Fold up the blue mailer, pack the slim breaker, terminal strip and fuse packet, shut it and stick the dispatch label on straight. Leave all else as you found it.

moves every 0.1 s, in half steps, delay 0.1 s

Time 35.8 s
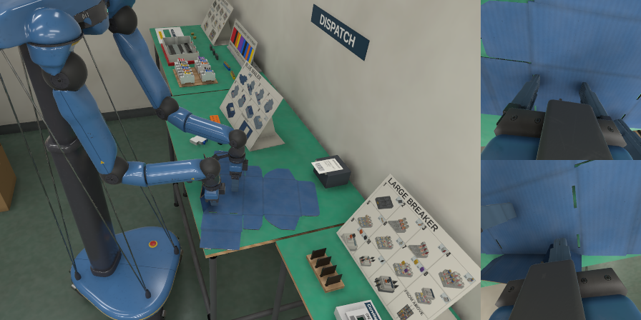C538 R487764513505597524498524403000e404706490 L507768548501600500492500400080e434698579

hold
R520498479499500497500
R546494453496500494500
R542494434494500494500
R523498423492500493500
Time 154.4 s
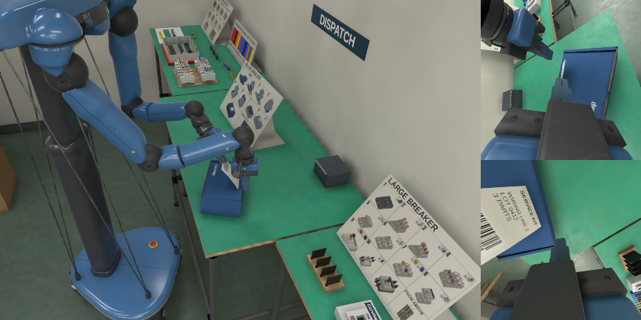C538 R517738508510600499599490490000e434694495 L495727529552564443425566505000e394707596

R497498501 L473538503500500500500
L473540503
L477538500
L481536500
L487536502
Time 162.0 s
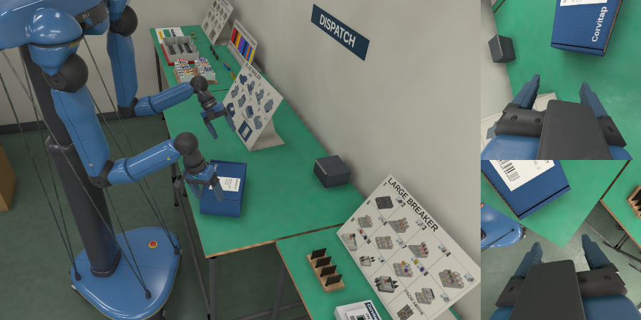C538 R485727483530595499588472461080e396707487 L494727580548583473415552508080e391707595

hold
hold
hold
hold
hold
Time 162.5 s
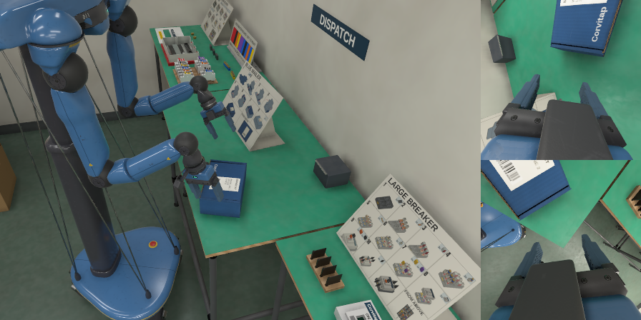C538 R485727483530595499588472461080e396707487 L494727580548583473415552508080e391707595

hold
hold
hold
hold
hold
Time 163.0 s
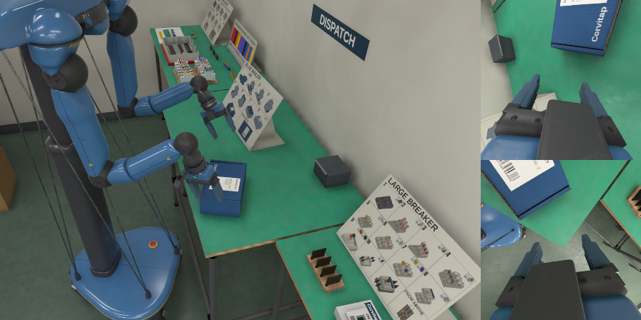C538 R485727483530595499588472461080e396707487 L494727580548583473415552508080e391707595

done
